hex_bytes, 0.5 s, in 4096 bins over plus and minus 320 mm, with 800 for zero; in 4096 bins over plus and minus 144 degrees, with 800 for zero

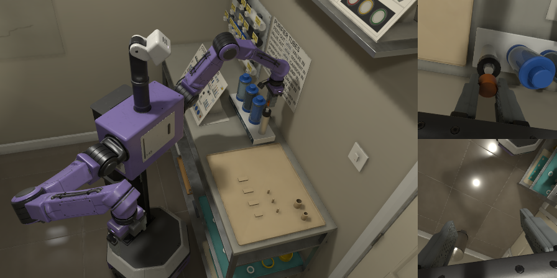R -169 965 513, 0 100 0, 59 0 81, 94. L 390 1113 1361, 0 100 0, -28 0 96, 27. Base. Camera 1366, 5 72 70, 100 -7 0

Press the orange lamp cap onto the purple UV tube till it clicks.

800800800800800800000804807859800800800FF1800800800
